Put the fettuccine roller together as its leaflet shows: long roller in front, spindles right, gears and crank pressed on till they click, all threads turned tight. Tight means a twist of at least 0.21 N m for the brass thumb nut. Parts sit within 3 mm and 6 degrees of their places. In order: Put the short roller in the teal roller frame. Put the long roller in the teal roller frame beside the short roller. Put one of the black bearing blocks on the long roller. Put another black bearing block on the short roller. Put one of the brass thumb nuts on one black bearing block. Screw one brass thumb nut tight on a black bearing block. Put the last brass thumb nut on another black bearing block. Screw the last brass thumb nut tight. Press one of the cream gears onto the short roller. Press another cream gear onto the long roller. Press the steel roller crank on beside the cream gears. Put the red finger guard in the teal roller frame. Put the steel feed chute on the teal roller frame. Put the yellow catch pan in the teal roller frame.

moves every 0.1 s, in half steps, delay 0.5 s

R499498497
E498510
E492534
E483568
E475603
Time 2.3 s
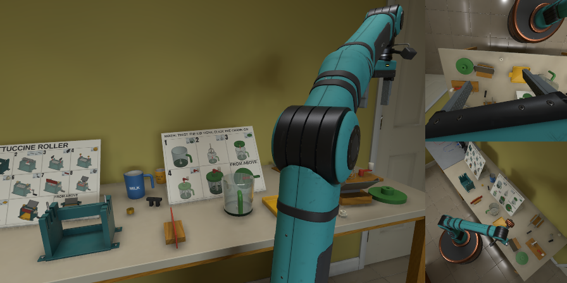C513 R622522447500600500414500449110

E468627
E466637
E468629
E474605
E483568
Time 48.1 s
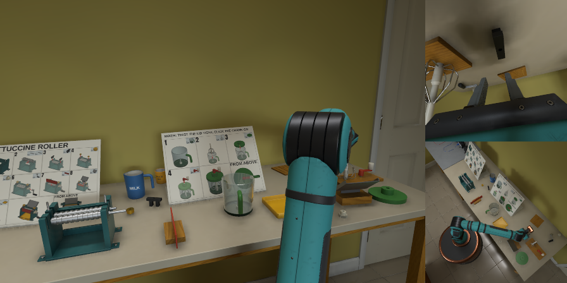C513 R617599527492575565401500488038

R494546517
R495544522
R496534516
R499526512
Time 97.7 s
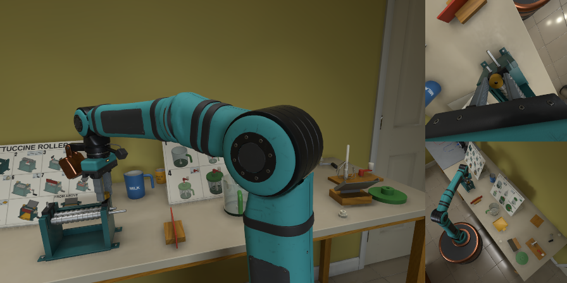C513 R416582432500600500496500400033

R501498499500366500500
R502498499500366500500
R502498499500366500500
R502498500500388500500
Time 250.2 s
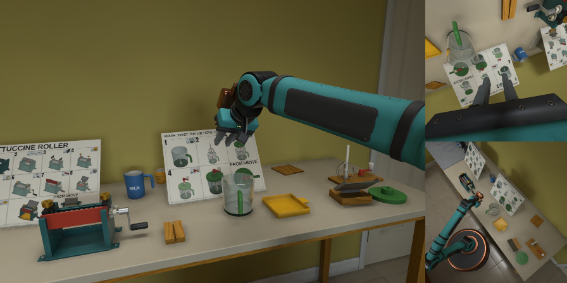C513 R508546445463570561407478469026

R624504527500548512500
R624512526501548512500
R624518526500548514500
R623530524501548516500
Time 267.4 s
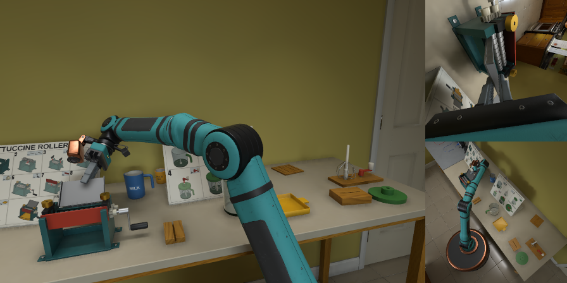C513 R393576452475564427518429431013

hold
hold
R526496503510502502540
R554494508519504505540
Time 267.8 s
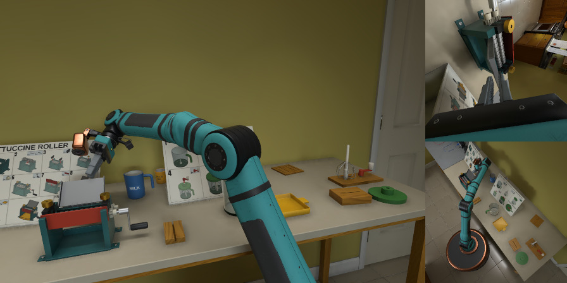C513 R394572455475564427518429432013

R590490512531506508540
R611488517541508510520
R622490521545508511500
R628488523547508511500
R630488524547508510500
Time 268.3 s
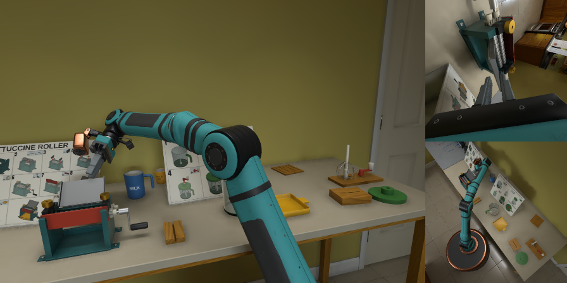C513 R397572456474567430518432429041

R630486525547510510500
R632486524549510510500
R634486524547510509500
R638486523545508508500
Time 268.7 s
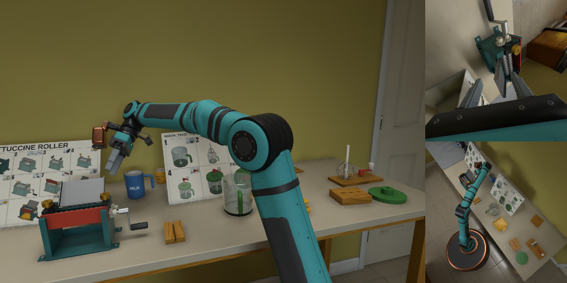C513 R413571459467577446518448416061

R638486523542506506500
R640488522540504506500
R640490521536504505500
R641492520532504502500
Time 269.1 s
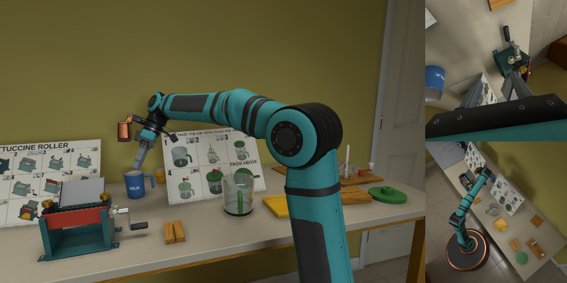C513 R435569463460586469515473405061

R641492520528504499500
R641494521525502497500
R643496518521500494500
R643498518519500494500
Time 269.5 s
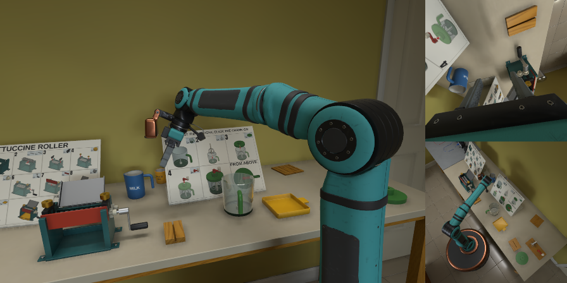C513 R457567467455589492513497401061

R643500516517500494500
R641502517515500496500
R641506517513498495500
R639514517508498499500
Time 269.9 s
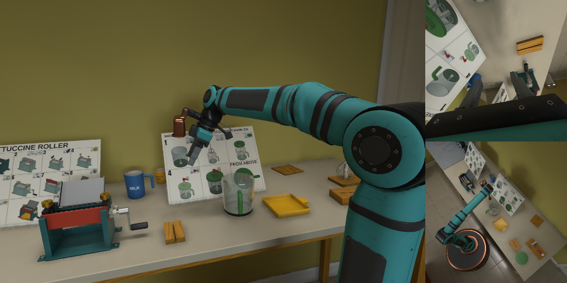C513 R484566471455589508511514402061

R637522513504498500500
R636530512500496502500
R634536512497496504500
R632546512493494507500
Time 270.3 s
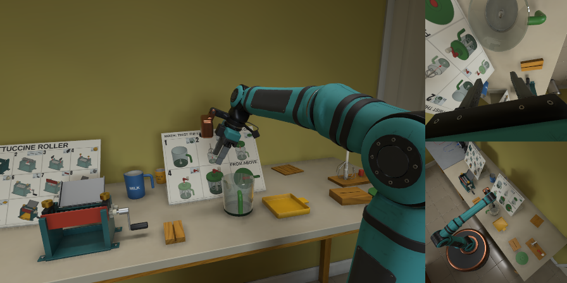C513 R507567474456589515512523403061

R628552510488494510500
R624560508484494512500
R622562507482492513500
R620564507482492513500
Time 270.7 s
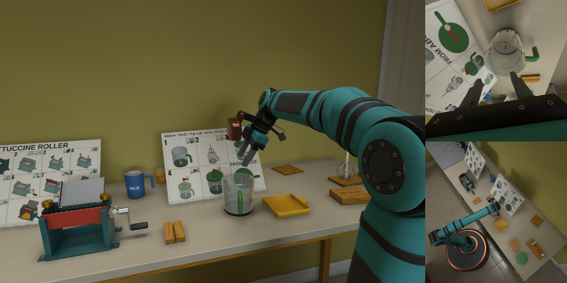C513 R527571475455588516514525404061

R620566508479492515500
R619568506479492515500
R617566507479492515500
R609560506481492513500
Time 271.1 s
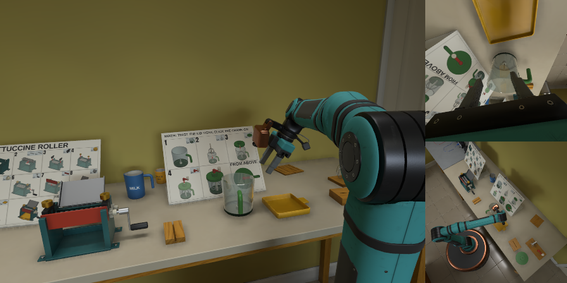C513 R551581477448585508516519403061

R599554505483492513500
R583546503486494509500
R567536502488494508500
R549526501491496504500
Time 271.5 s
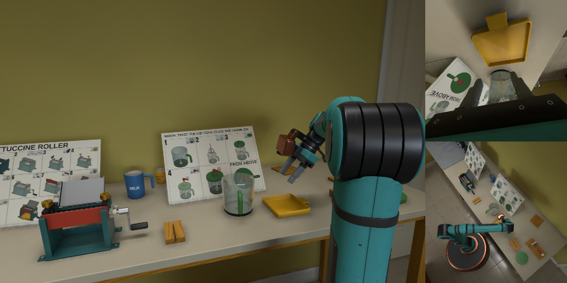C513 R568591479442581498519511402061

R533516501493498505500
R516508500
hold
hold
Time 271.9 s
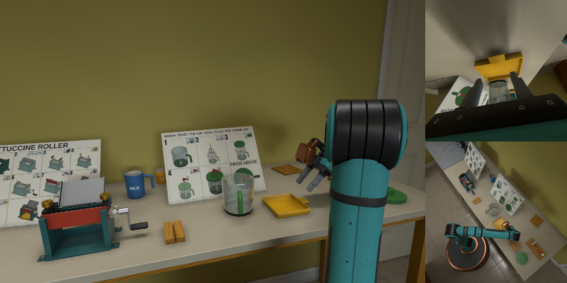C513 R584600480436576488522503403061

hold
R500498498
hold
hold
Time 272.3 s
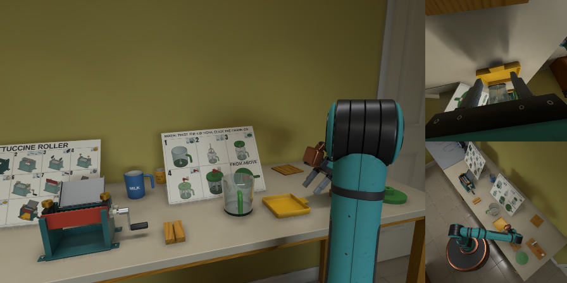C513 R590603480435574485523500403061

hold
hold
R497498497
R495498495
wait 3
R491512494
R482526490
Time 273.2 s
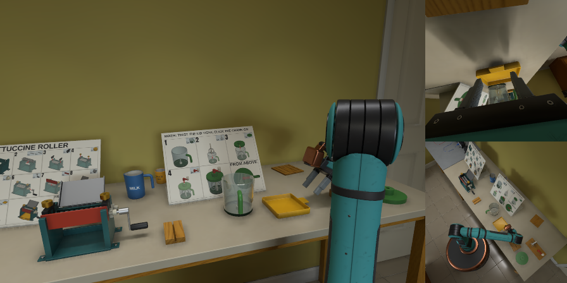C513 R590603480435574484523500403061

R474536488500500498500
R472536487
R476534490
R478530491
R483524494
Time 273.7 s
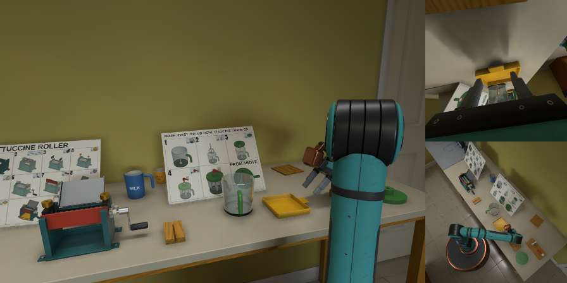C513 R589603480435574484523500403061

R487516495
R493508496
hold
hold
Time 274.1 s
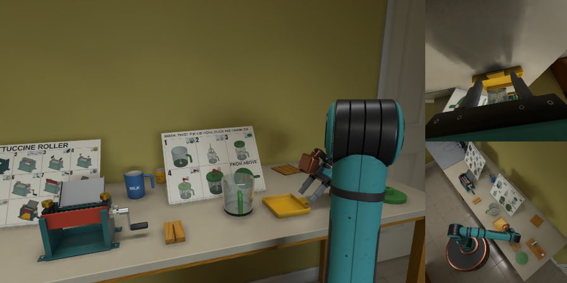C513 R585610478435575484523500403061

R499498498500500500460
R499498498500500500460
R499498498500500500460
hold
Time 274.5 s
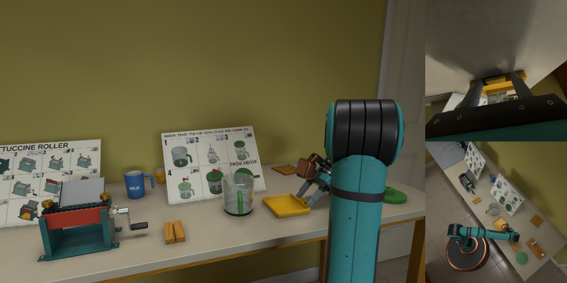C513 R582614477435575484523500403061

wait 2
R500498498500500500460
R500498498500500500490
R500496498500500500490
R500484498500500500490
R499470498
